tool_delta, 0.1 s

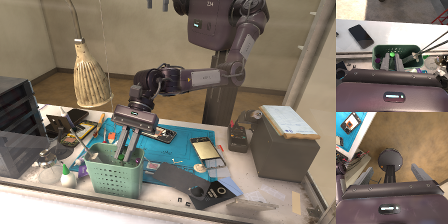R -43 82 1008, 0 100 0, -59 0 81, 110. L -95 368 387, -26 67 -70, -95 -6 29, 14. Camera 494, 2 52 85, 100 -5 0

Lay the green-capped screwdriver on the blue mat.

R500500500500500500500 L512500480487508509486
